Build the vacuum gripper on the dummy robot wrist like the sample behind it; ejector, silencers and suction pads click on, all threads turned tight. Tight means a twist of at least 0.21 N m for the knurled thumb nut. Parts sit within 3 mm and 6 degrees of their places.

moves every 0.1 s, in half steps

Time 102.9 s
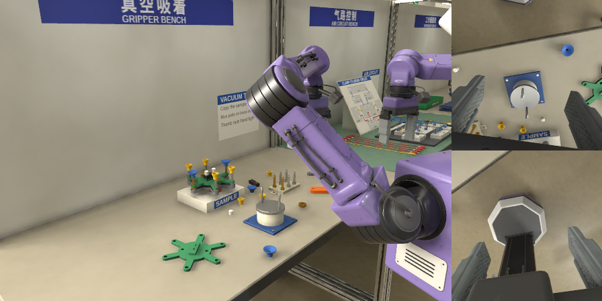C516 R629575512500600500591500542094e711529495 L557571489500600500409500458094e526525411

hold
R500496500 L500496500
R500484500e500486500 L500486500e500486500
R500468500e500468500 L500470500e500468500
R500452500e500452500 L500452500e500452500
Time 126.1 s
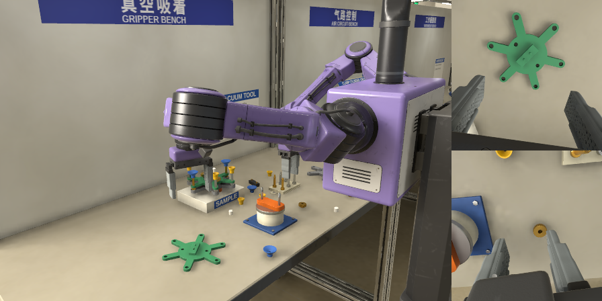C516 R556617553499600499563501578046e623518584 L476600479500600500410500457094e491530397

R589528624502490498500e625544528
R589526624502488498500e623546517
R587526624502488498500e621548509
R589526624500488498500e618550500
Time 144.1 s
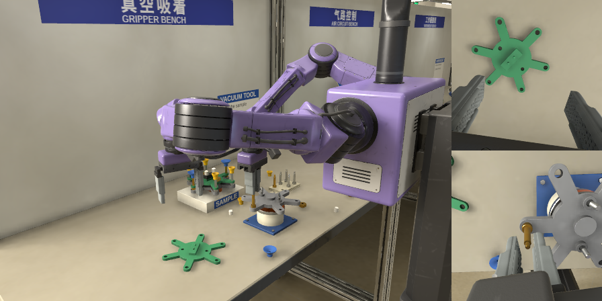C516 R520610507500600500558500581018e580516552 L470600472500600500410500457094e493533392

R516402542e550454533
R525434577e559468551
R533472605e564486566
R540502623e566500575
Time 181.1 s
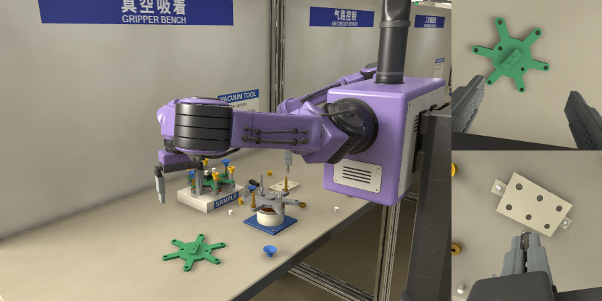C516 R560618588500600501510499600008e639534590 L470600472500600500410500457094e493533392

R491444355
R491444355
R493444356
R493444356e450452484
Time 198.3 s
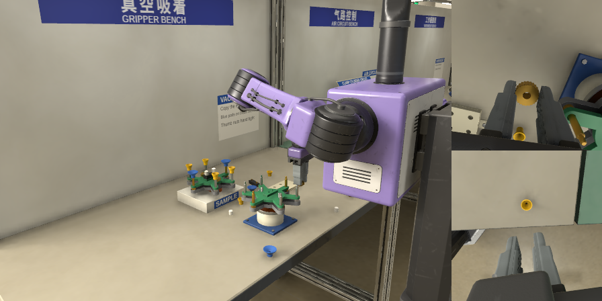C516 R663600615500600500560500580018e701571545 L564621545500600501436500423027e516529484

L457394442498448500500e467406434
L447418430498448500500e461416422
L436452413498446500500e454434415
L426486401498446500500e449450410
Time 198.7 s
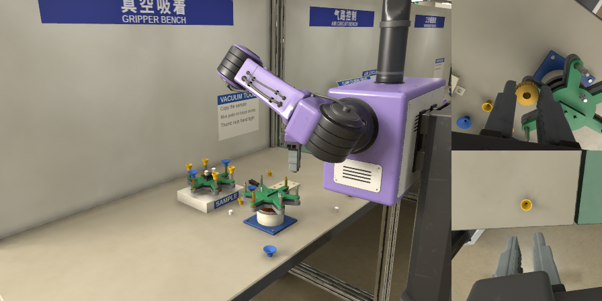C516 R663600615500600500560500580018e701571545 L556604535500600501464501407027e510515473

L423514396498446500500e451466412
L426534401498448500500e455478421
R500500500 L442546423500456500500e468492446
L462552447500466500500e481502472
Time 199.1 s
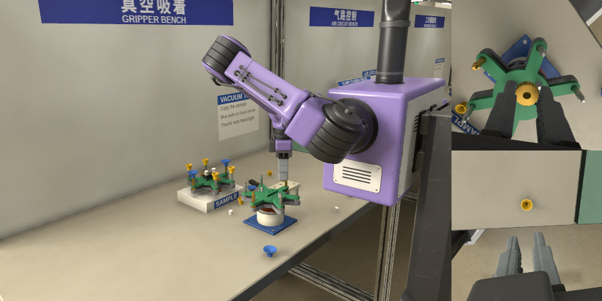C516 R663600615500600500560500580018e701571545 L544607519500600500491500400027e503510460

L481540472500478500500e491506492
hold
hold
hold
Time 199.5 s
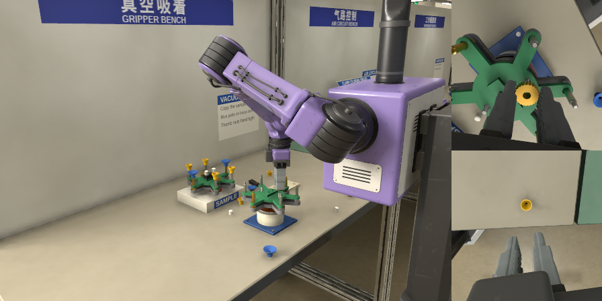C516 R663600615500600500560500580018e701571545 L542612516500600500501500400027e501511459

hold
L498506500
L498512500
L498518500
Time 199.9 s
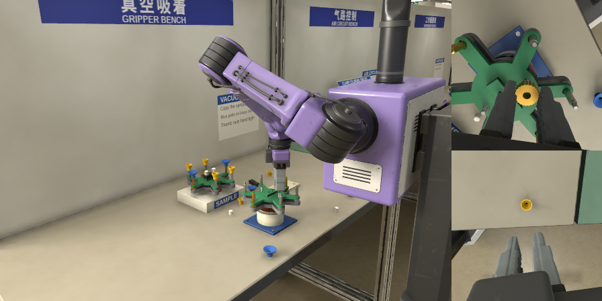C516 R663600615500600500560500580018e701571545 L542613516500600500501500400027e501511459

L500520500
L500518500
L500518500
hold
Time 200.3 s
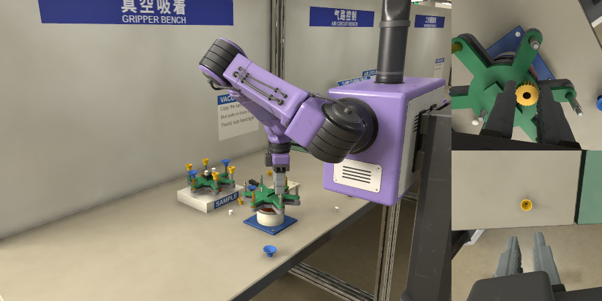C516 R663600615500600500560500580018e701571545 L542616516500600500501500400027e501512460

hold
hold
L500502500500544502500e486520497
L500502500500588502500
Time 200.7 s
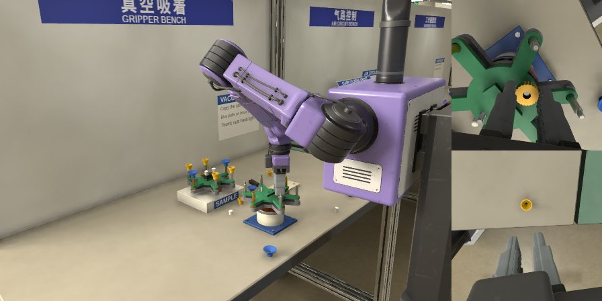C516 R663600615500600500560500580018e701571545 L542617516500600500497500400027e501513461

L500502500500624500500e468550489
L500502500500638500500e466554487
L500502500498642500500
L500502500498644500500e472554488
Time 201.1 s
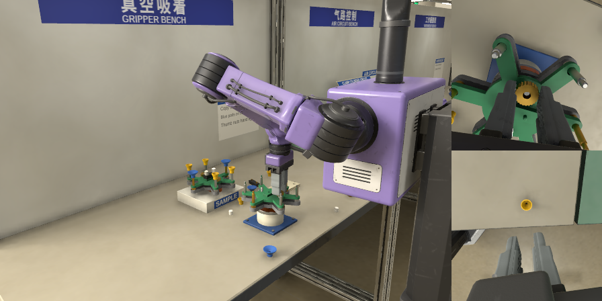C516 R663600615500600500560500580018e701571545 L542617516500600500434500425027e496520459

L500502500500644500500
L500502500500644500500e476552487
L498502500500644500500
L498502500500646500500e482548488
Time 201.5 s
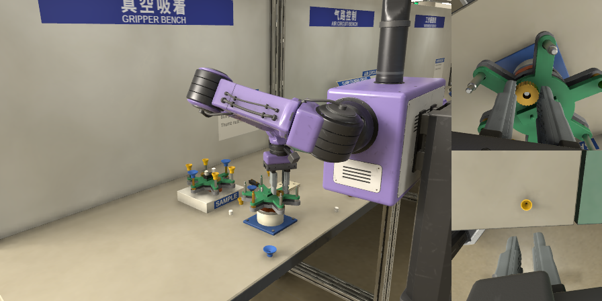C516 R663600615500600500560500580018e701571545 L542617516500600500400500494027e493528457

L498502500500646500500e482552488
L498502500500646500500
L498502500500644500500e486548489
L498502500500644500500
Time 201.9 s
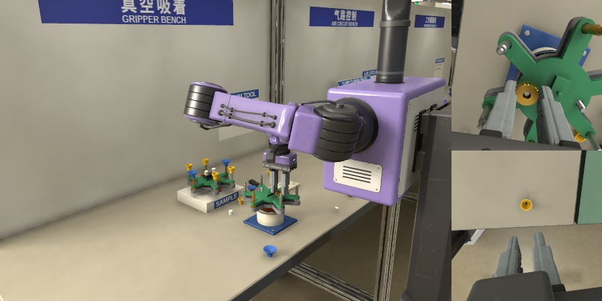C516 R663600615500600500560500580018e701571545 L542617516500600500425500567027e490535455

L498502500500644500500e490546490
L498502500500644500500
L498502500500644500500e490544488
L498500500500644500500
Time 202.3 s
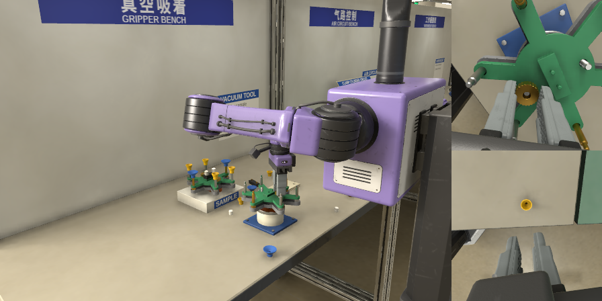C516 R663600615500600500560500580018e701571545 L542617516500600500494500600027e489542454

L498500500500644500500e496544491
L498500500500644500500
L498500500500644500500e498546491
L498500500500644500500
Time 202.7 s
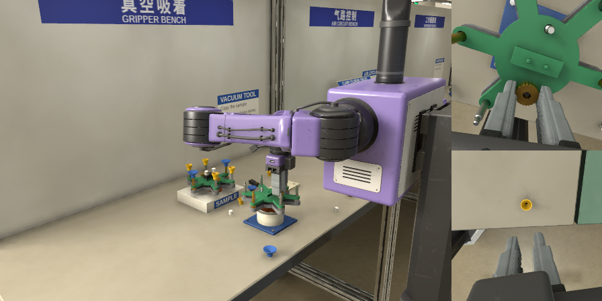C516 R663600615500600500560500580018e701571545 L542617516500600500567500574027e488548453

L498500500500644500500e500542492
L498500500500642500500
L498500500500642500500e502540492
L498500500500642500500
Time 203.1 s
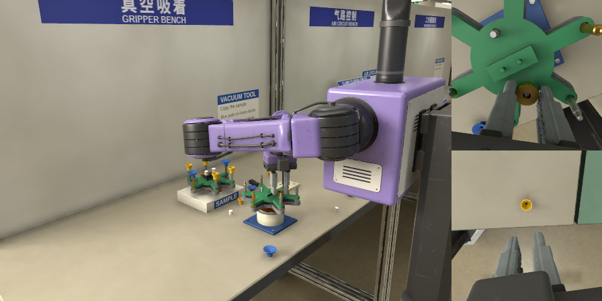C516 R663600615500600500560500580018e701571545 L542617516500600500599500515027e488554452

L498500500500644500500e504542493
L500500500500644500500
L500500500500644500500
L500500500500636498510e505532495
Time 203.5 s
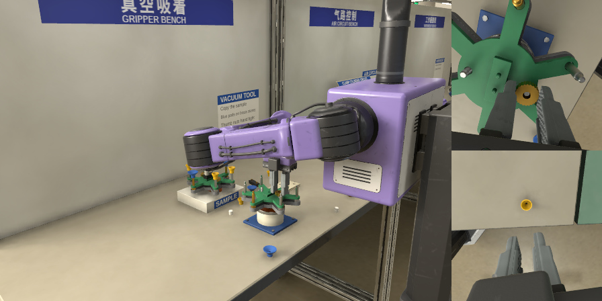C516 R663600615500600500560500580018e701571545 L542617516500600500574500433027e489560451

L500500500500600498500
hold
L500500500500524500500
L500500500500500500500
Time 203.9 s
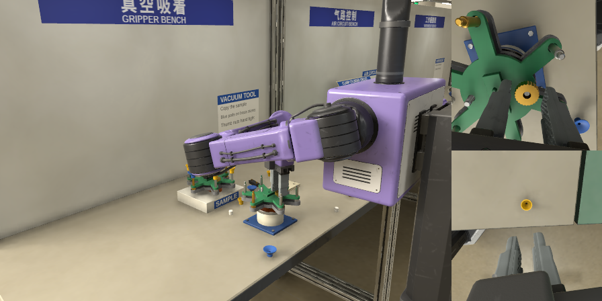C516 R663600615500600500560500580018e701571545 L542617516500600500540500408037e489563450

L500500500500458500500e500492502
L500500500500412500500
L500500500500378500500e495474503
L500500500500362500500
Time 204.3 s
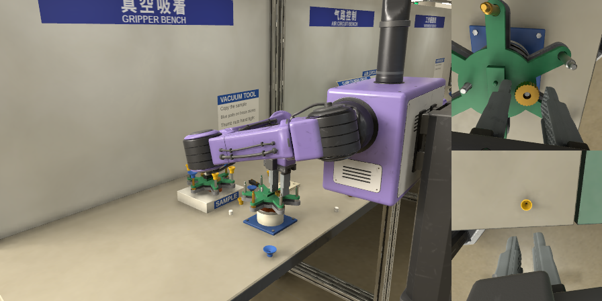C516 R663600615500600500560500580018e701571545 L542617516500600500568500427037e489560451

L500500500500358500500e495464505
L500500500500356500500e497466505
L500500500500356500500
L500500498500356500500e499466506
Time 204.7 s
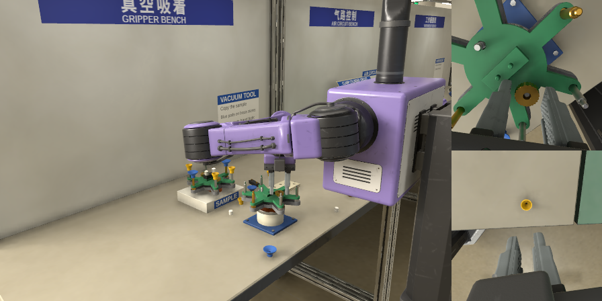C516 R663600615500600500560500580018e701571545 L542617516500600500600500496037e488555451

L498500500500356500500
L500498500500356500500e499462506
L500500500500356500500
L500500500500356500500e502464509
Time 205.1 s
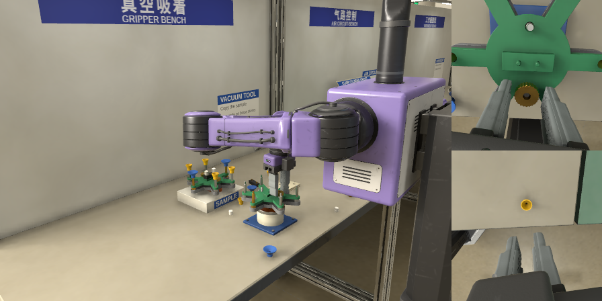C516 R663600615500600500560500580018e701571545 L542617516500600500573500568037e488549452

L500500500500356500500
L500500498500356500500e503462507
L500498498500356500500e505464507
L500498500500356500500
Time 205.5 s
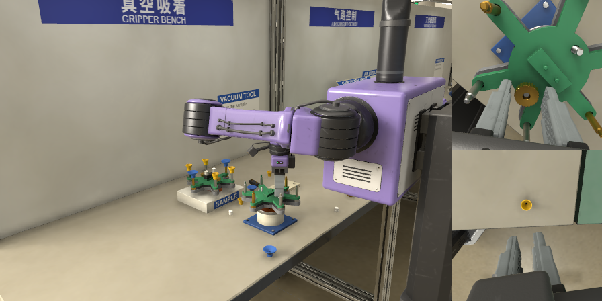C516 R663600615500600500560500580018e701570544 L542617516500600500512500599037e489542454

L500500500500356500500e508462510
L500498500500356500500
L500500500500356500500e509460508
L500500500500356498500
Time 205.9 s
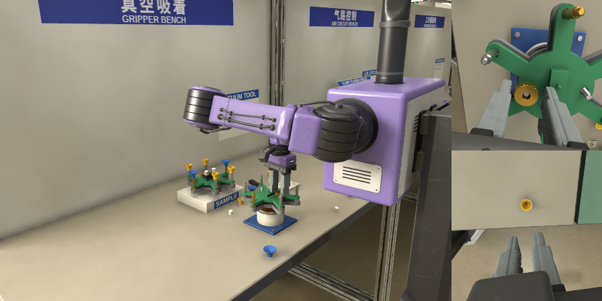C516 R663600615500600500560500580018e701571545 L542617516499600500431499572037e490536455

L500500500500354498500e512458509
L500500500500354500500e512458509
L500500500500356500500
L498500498500356500500e518456510
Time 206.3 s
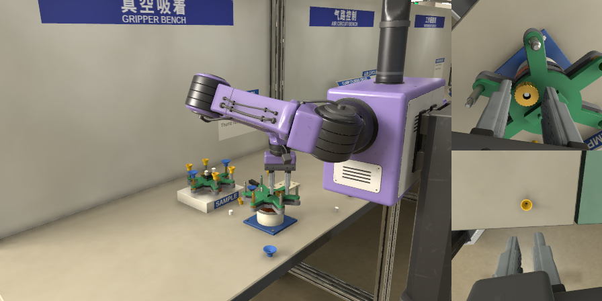C516 R663600615500600500560500580018e701571545 L542617516500600500400500501037e492529457

L498498500500356500500
L500498498500356500500e522454511
L500498500500356500500
L500500500500356500500e526454512
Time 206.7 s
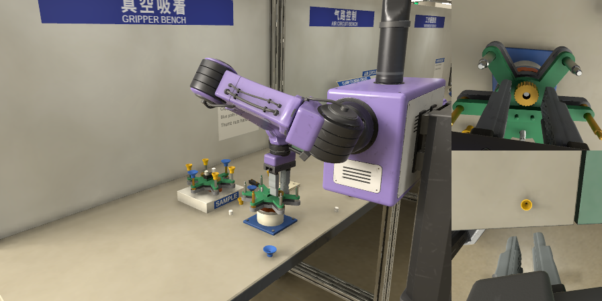C516 R663600615500600500560500580018e701571545 L542617516500600500429500429037e496521459

L500500500500356500500
L500500500500356500500e532452513
L500500500500356500500e549438518
L500500498500356500500e582412527
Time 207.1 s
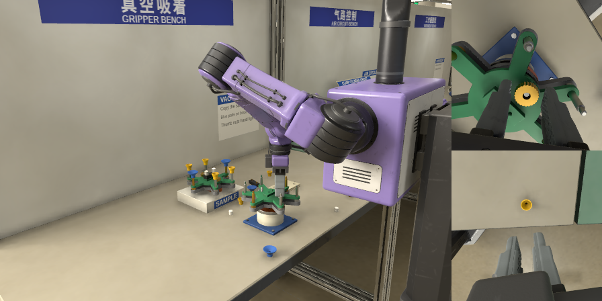C516 R663600615500600500560500580018e701571545 L542617516500600499501499400037e502513461

L500500498500356500500e625390538
L500498500500362500500e653390542
L497498504502400502500
L495498503502442502500
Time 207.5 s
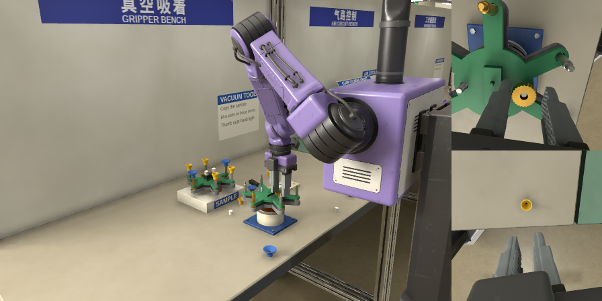C516 R663600615500600500560500580018e701571545 L542617516500600499568499427037e522497467

hold
L496500499500494500485
hold
hold
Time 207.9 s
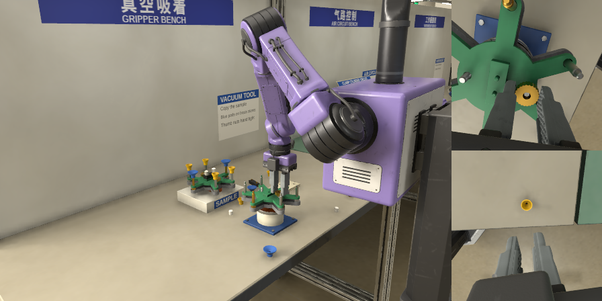C516 R663600615500600500560500580018e701571545 L542617516500600500575500434027e525495468

hold
hold
hold
L500500500500544498500e510494500
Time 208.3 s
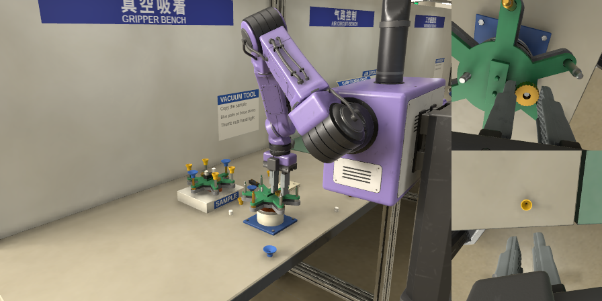C516 R663600615500600500560500580018e701571545 L542617516500600499575500434027e525495468

L500500500500590498500
L500500500500628500500
L500500500500642500500
L500500500500646498500e430536482
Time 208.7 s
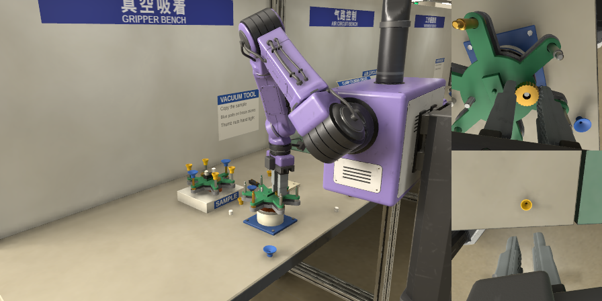C516 R663600615500600500560500580018e701571545 L542617516499600500538500407027e523497468

L500500500500646498500
L500500500500646498500e423550478
L500500500500648500500
L500500500500648500500e431556480
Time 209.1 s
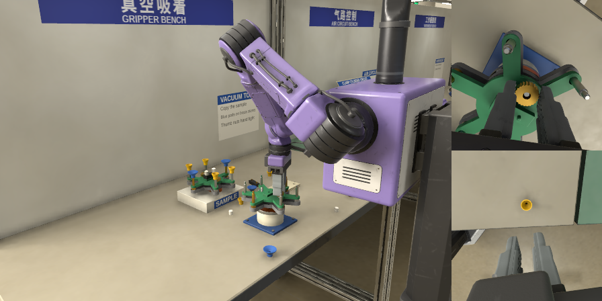C516 R663600615500600500560500580018e701571545 L542617516500600500450500413027e511504464

L500500500500648500500
L500500500500646500500e443558480
L500500500500646500500
L500500500500646500500e453558480
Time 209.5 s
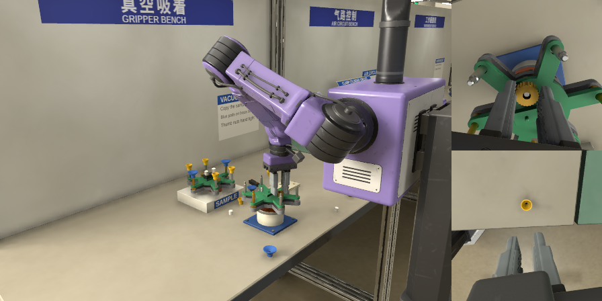C516 R663600615500600500560500580018e701571545 L542617516500600500403500476027e502512462

L500500500500648500500
L500500500500648500500e462556484
L500500500500648500500
L500500500500646500500e470554486
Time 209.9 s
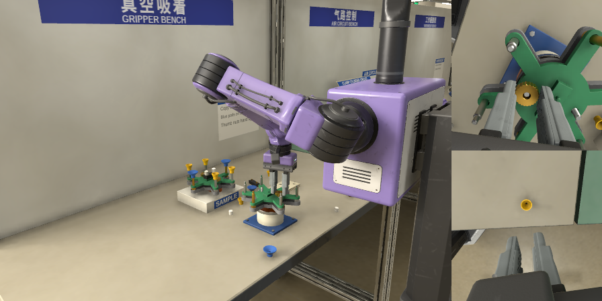C516 R663600615500600500560500580018e701571545 L542618516500600500411500545027e496521459

L500500500500648500500
L500500500500648500500e475552485
L500500500500648500500
L498500500500646500500e482550488
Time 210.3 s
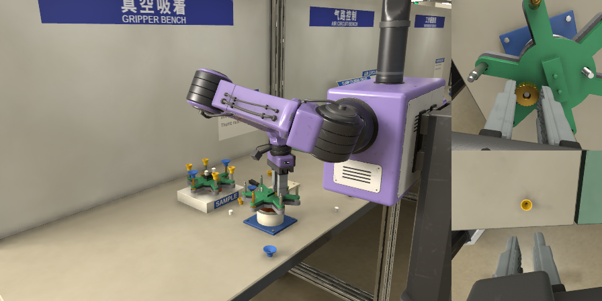C516 R663600615500600500560500580018e701571545 L542618516500600500481500598027e493529457

L498500500500646500500
L498500500500648500500e486548489
L500500500500648500500
L500500500500648500500e488546489
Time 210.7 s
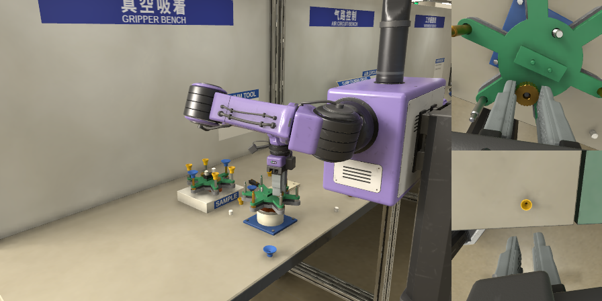C516 R663600615500600500560500580018e701571545 L542618516500600500550500587027e490536455

L500500500500648500500
L500500500500648500500e492546490
L500500500500648500500
L500500500500648500500e493544493
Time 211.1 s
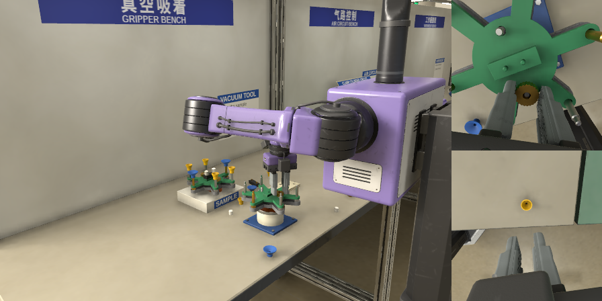C516 R663600615500600500560500580018e701571545 L542618516500600500597500524027e489543454

L500500500500640500510
L500500500500602500509
L500500500500550500500
L500500500500478500500e500498500
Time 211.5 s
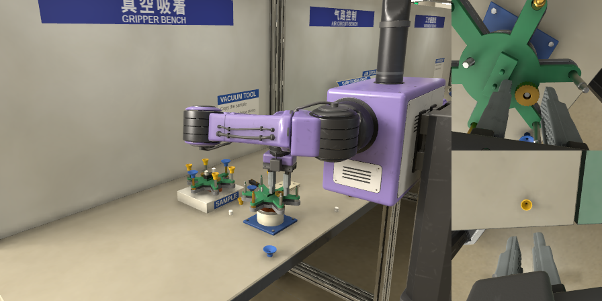C516 R663600615500600500560500580018e701571545 L542618516500600500589500454036e489547453

L500500500500416500500
L500500498500376500500e505472507
L500500500500356500500
L500500498500352500500e503462505
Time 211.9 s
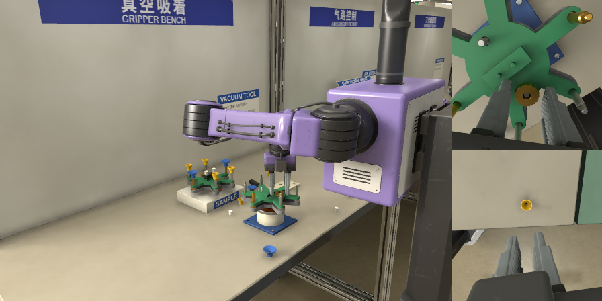C516 R663600615500600500560500580018e701571545 L542618516500600500600500506036e489543454

L500498500500350500500
L500498500500350500500e507460507
L500500500500348500500
L500500500500348500500e511460508
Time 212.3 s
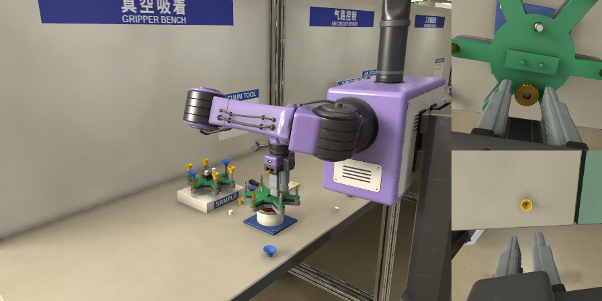C516 R663600615500600500560500580018e701571545 L542618516500600500564500577036e490536455

L500500500500348500500
L500500500500350500500e514456509
L500500498500350500500
L498500498500350500500e518454510
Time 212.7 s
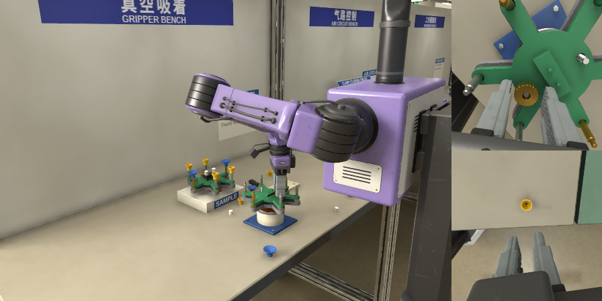C516 R663600615500600500560500580018e701571545 L542618516500600500486500599036e492529457

L500498500500348500500
L500498500500348500500e524454513
L500498500500348500500
L500500500500350500500e528452514
